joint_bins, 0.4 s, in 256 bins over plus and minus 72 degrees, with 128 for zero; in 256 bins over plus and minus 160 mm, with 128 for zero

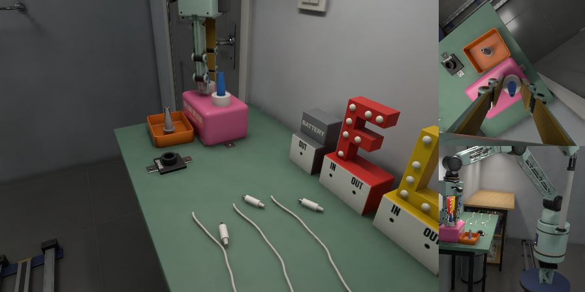R joints -40 46 67 0 67 84, 754 618 125, 0 0 -100, 69 73 0, 44. Torso joints 11. Camera 469 -69 369, 36 78 -51, 90 -43 -1

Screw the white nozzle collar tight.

128 128 128 128 128 189 53 128
